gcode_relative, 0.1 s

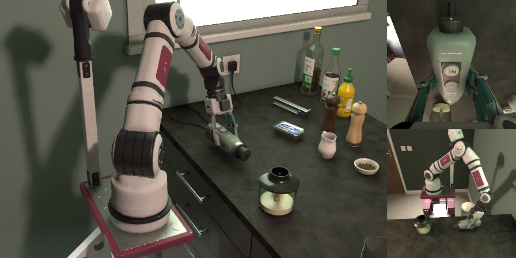R 651 288 58, 5 -38 -92, 99 14 0, 56. Camera -155 -1077 960, 39 78 -48, 90 -44 2

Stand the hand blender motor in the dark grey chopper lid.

G91 G1 X-0.4 Y-7.1 Z24.7 A4.0 B0.6 C-0.8 S45.7
